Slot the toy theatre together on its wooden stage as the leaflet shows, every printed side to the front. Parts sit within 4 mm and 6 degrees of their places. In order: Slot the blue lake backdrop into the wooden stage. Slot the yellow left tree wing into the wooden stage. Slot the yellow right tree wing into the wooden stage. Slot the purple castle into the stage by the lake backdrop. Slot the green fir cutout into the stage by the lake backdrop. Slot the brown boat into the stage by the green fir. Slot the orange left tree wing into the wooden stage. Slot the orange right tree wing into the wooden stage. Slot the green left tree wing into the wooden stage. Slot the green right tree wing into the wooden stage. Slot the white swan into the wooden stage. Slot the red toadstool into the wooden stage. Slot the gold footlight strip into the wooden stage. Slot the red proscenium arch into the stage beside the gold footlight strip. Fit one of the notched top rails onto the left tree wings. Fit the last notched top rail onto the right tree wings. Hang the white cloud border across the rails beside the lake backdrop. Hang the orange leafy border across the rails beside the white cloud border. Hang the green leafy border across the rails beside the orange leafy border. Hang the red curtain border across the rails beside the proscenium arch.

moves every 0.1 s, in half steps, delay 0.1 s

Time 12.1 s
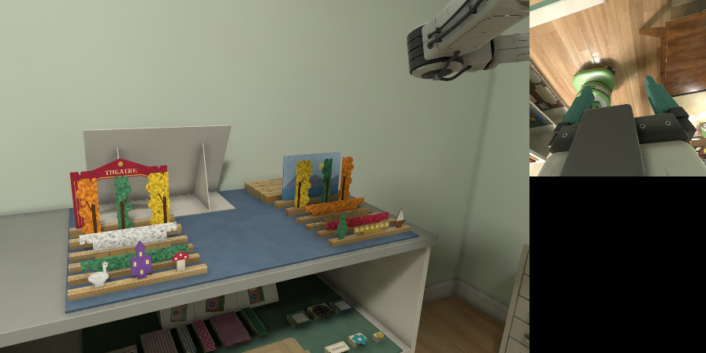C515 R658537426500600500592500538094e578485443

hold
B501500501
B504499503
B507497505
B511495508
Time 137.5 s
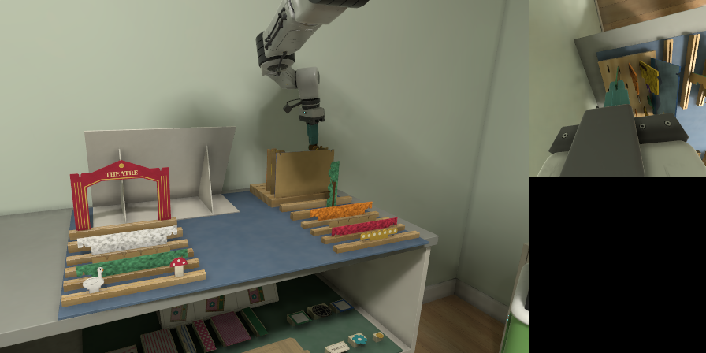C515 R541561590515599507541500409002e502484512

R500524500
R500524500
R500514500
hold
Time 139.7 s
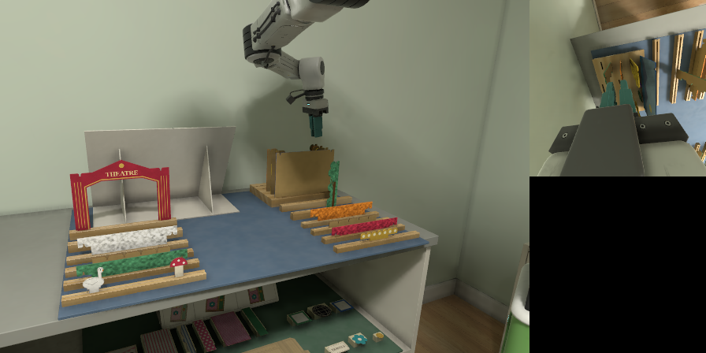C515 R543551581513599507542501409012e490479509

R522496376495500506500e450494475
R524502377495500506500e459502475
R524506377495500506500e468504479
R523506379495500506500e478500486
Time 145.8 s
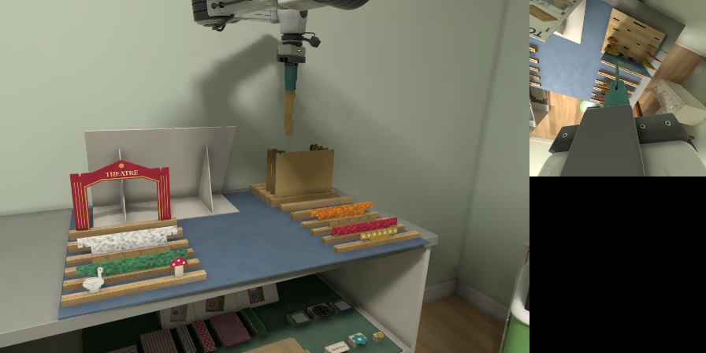C515 R514511558500600500550500587002e462459494

R458502536502426501500e503494503
R458512536500426500500e505504504
R459520534500426500500e508510508
R462546531500428500500e505524502
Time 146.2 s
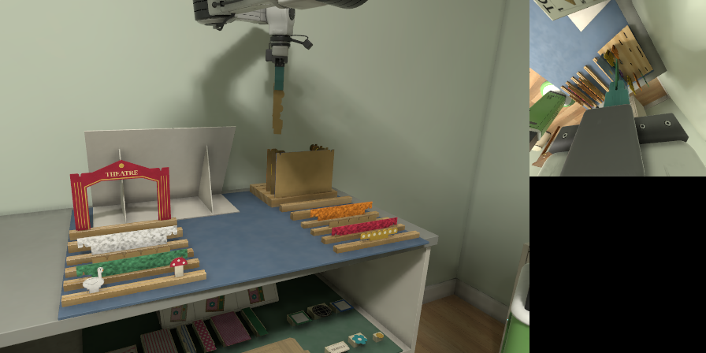C515 R505512565500600500497500600002e463458495

R465572528502436501500e507538503
R478598519502458501500e511552505
R490616509502480501500e511562500
R497624503e513564499
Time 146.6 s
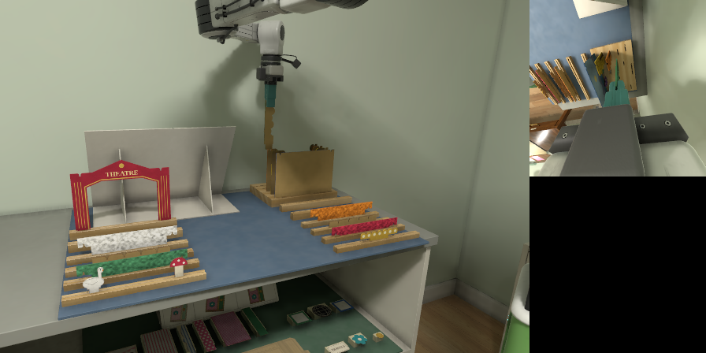C515 R499532571500600500458500591002e465469496

R500618500e516562498
R501592498e515550500
R501560498e511532500
R500532500
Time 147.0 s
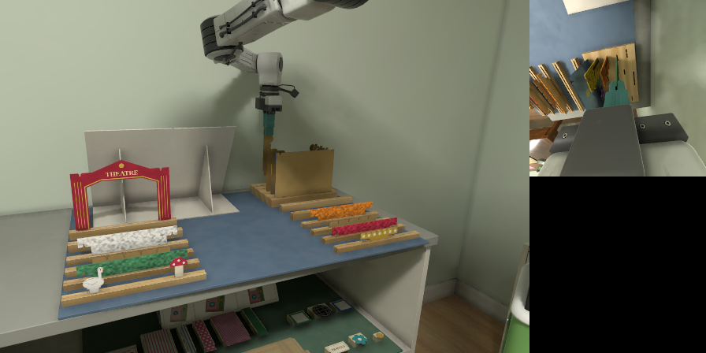C515 R499551571500600500458500591002e468478495

R500516500500500500500
hold
hold
hold
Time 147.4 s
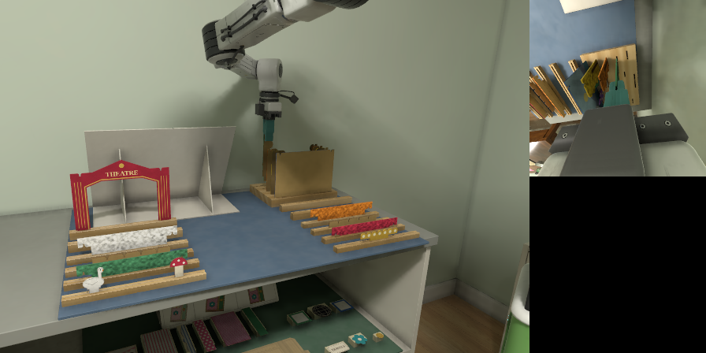C515 R499555571500600500458500591002e469481495

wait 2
R500512500
R500526500
R501530498
R500524500
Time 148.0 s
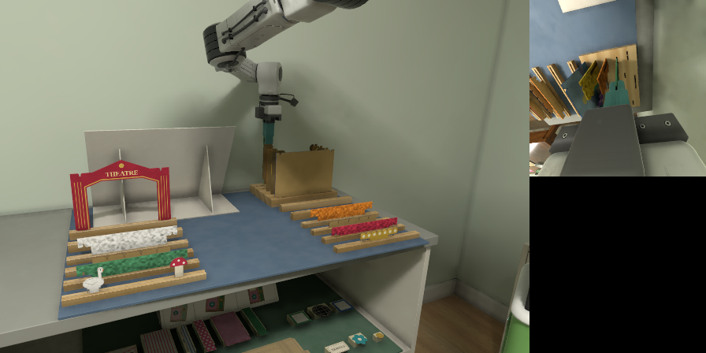C515 R499558571500600500458500591002e469482495

R500522500
R502524501
R503524499
R500522500
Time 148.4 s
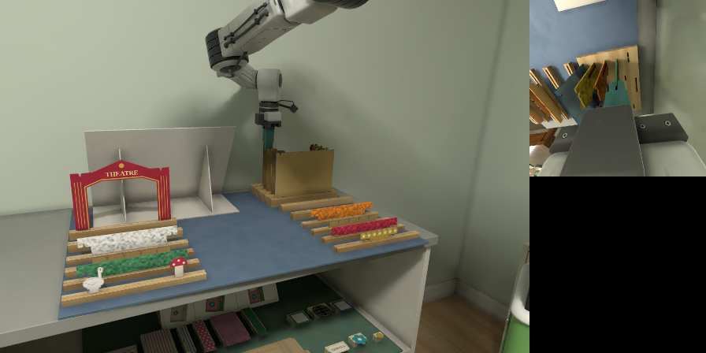C515 R499563571500600500458500591002e471485495

hold
R500504500
hold
hold
R500500500500500500510
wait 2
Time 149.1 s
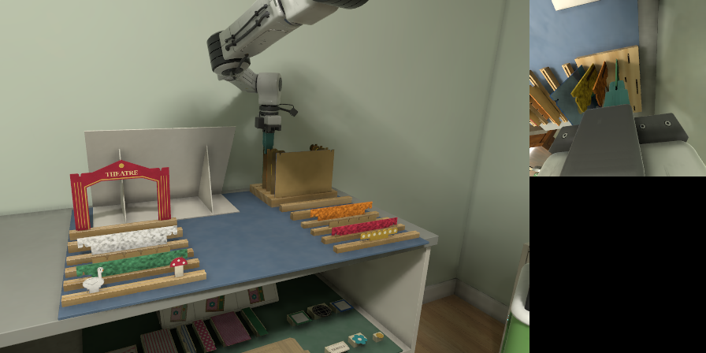C515 R499566571500600500458500591002e472487495

hold
hold
hold
hold
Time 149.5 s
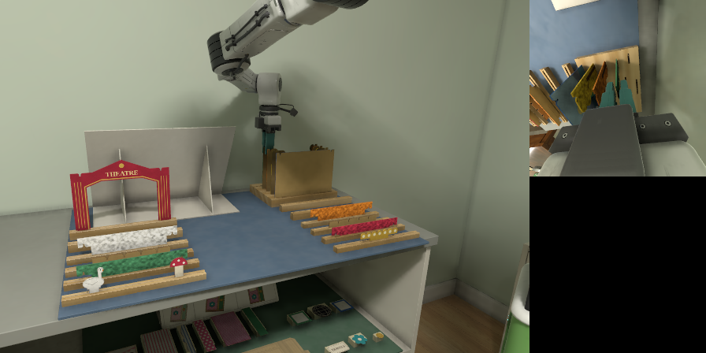C515 R499566571500600500458500591012e472487495

hold
R501476498
R501448498e483470499
R498416495500502500500e473454497
R495398487499506497500e465446491
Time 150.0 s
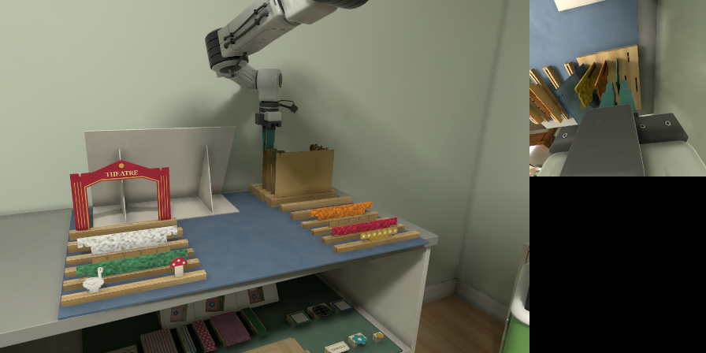C515 R499561570500600500458500591012e470484495

R482400461499518497500
R469416432501530498500
R457442404500540496500
R451468389500548496500e421488402
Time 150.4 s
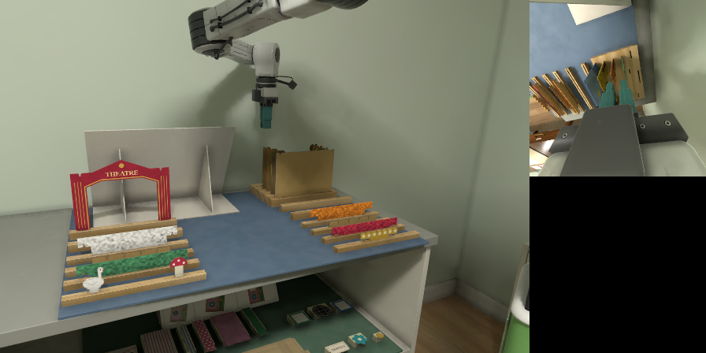C515 R494539560501600501473499596012e455474484

R447490382498550495500e426492391
R448504381498552495500e437500387
R448514381498552495500e447508382
R448520381498552495500e458508383
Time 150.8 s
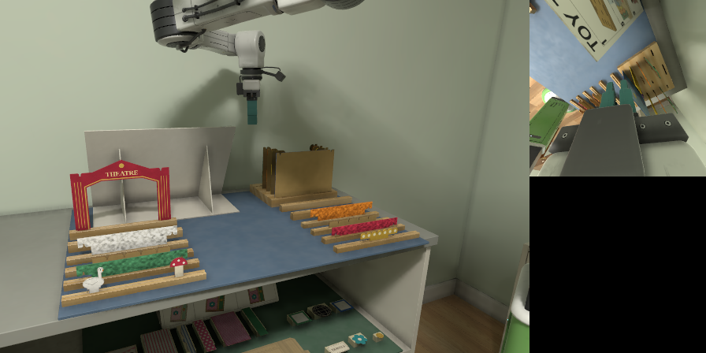C515 R485537539504600500505499600012e443473466

R449526379496550494500e468512381
R448528381496550494500e476508382
R448530381496550494500e483500381
R448528381495552496500
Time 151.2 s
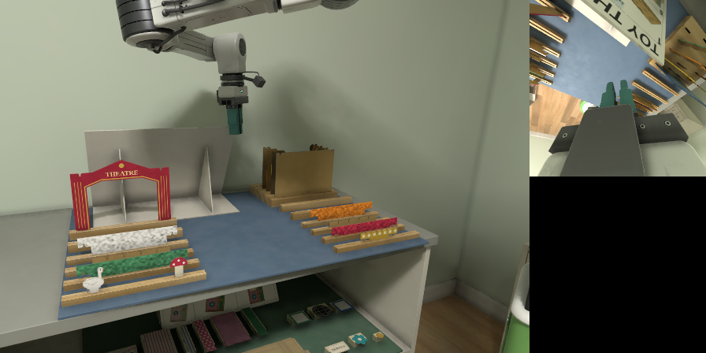C515 R472543511508600497545500589012e435475434

R448528381495550496500
R447528382495550496500e505490391
R447528382495550496500e510480395
R447528382495550498500e514476399
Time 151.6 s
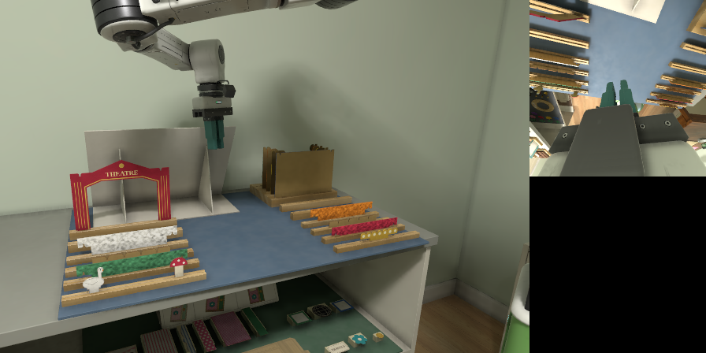C515 R462548489509599492571500570012e435474416

R447528382495550498500e520476406
R447526382495550498500e530490404
R447526382495550498500e539504402
R447528382495550498500e547512405
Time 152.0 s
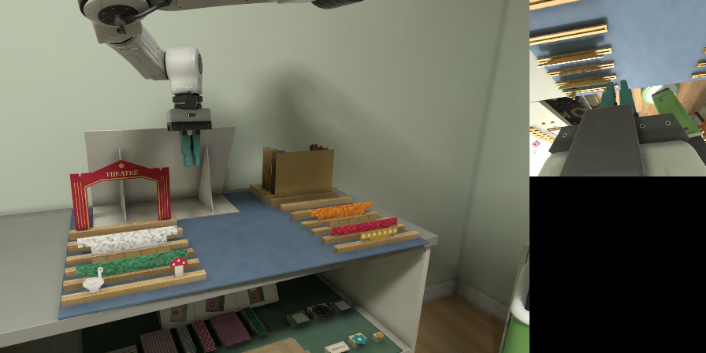C515 R451554464506599486592500540012e440470394

R446528384496550500500e550502408
R445528383496550500500e554502412
R445528383496550500500e556504422
R446528384493550501500
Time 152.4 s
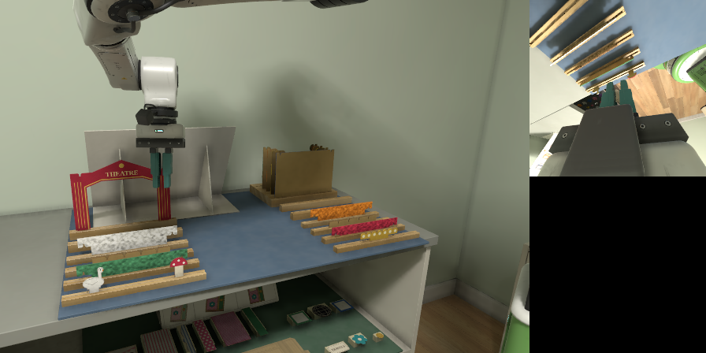C515 R439560439501598481600500505012e450471374

R446528384495552502500
R446530386495550502500
R448530391495546502500
R454530405495542502500
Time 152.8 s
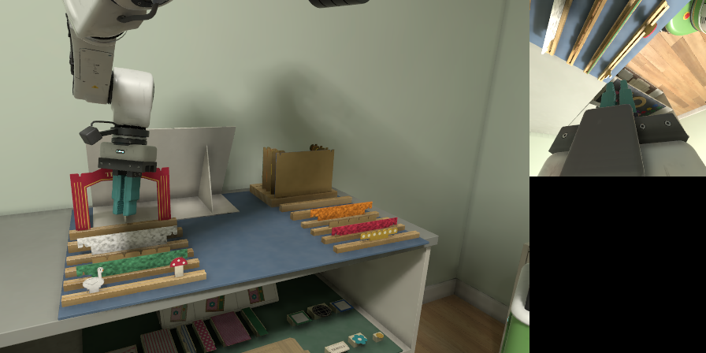C515 R428567414493597479595500468012e460468361

R468524433497530501500
R483520464499516502500e508496492
R495514487e500498500
R499508497500502500500e500502500
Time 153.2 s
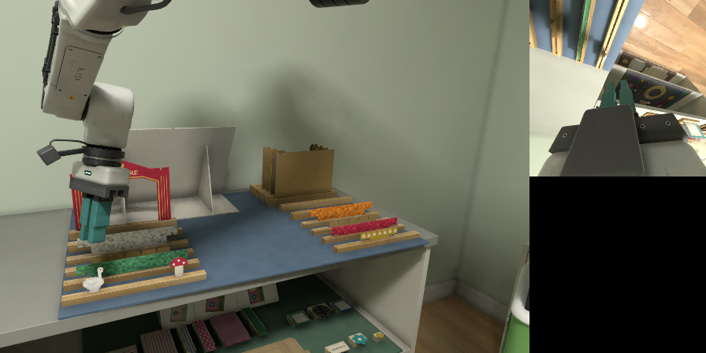C515 R420573399487597479585500448012e465466357

hold
hold
R499498502
hold
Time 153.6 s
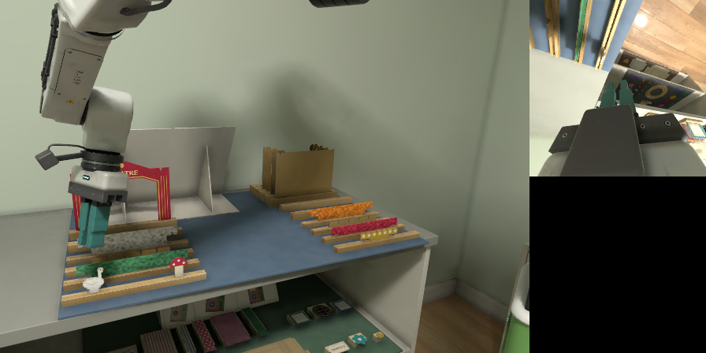C515 R420573399487597479585500447012e465466357

hold
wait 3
R503500499
hold
hold
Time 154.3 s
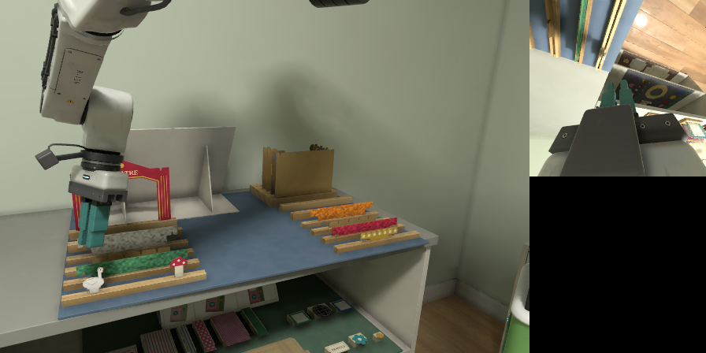C515 R421573399487597479585500447012e465466357

hold
R498506504500510500500
R496514509500520500500
R494522515500532500500
R492528518500542500500
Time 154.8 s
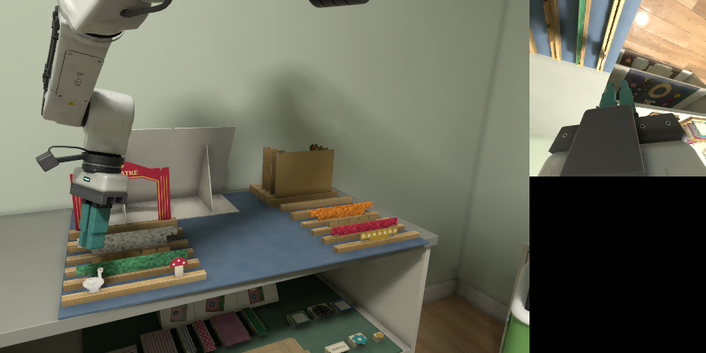C515 R420575400486597480581500442012e464467357

R491530520500548500500
R491532520500548500500
R490530517502546501500
R494530515502542501500e509532500
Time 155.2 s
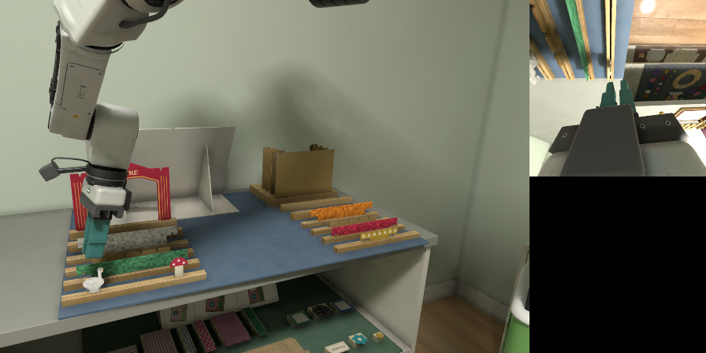C515 R418582405480597486555499416012e462470360

R495534511499526502500e512538499
R499540506e503538508
R499540502500502500500e500532511
R500536500
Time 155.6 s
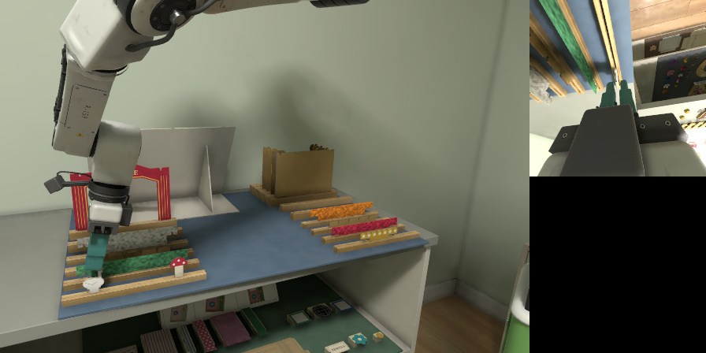C515 R417589406477597489541500409012e463476361

R501520498
hold
hold
R500500500
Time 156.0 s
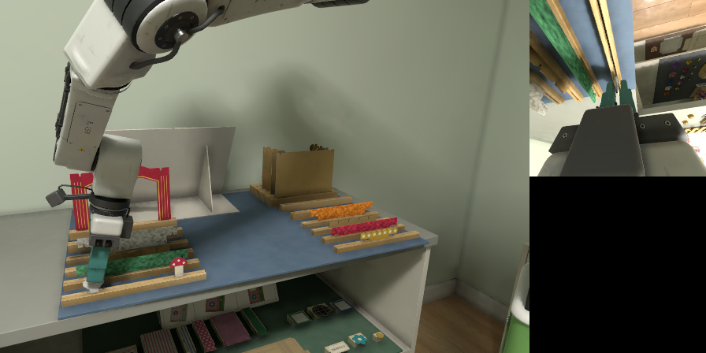C515 R417594406478597490540500408012e463479362

hold
R500500500500500500488
R500498500
hold
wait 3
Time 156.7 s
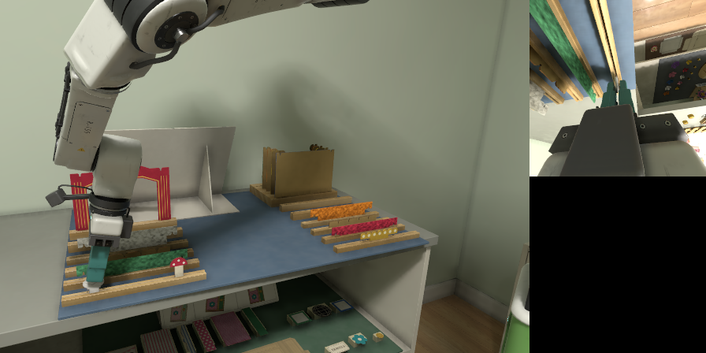C515 R417594406478597490540500409005e463479362

hold
hold
R501478498
R501452498
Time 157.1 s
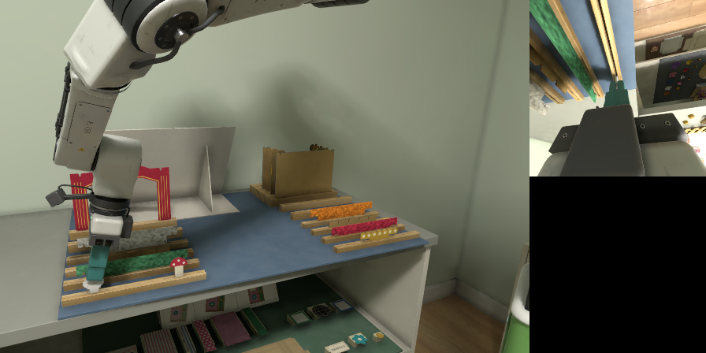C515 R417594407477597490540500408002e463479362

R500418500
R502394505500498500500
R511382516500492500500e517438472
R521384531501484498500e519458476
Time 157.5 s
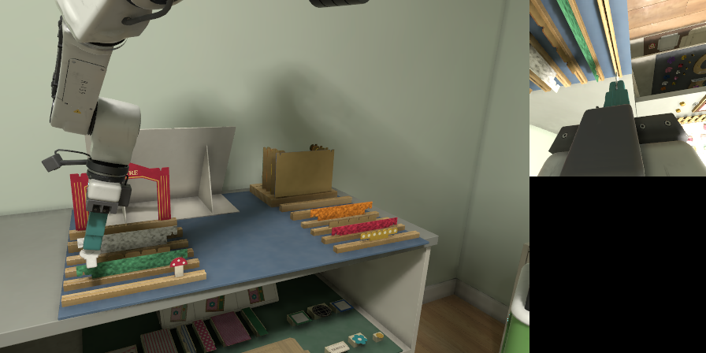C515 R417575407477597490541500409002e464468358

R535394550501472498500e511488490
R544408568500462500500e492504508
R555426583500456500500e469514530
R562442593500450500500e455532548
